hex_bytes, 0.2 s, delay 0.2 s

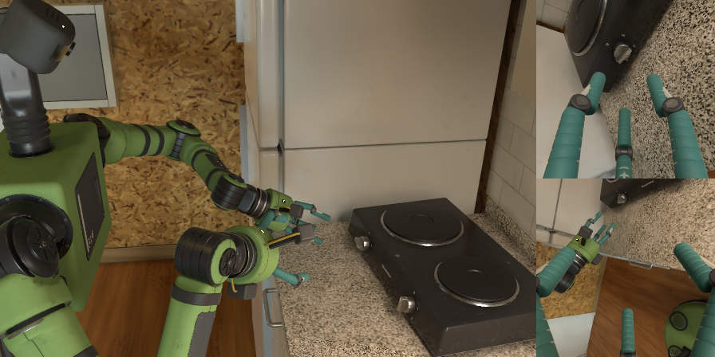R 14 498 752, 43 49 76, 69 35 -63, 102. L 104 631 1055, 84 51 18, -8 45 -89, 50. Camera 730, 0 43 90, 100 1 0

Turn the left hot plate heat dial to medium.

done
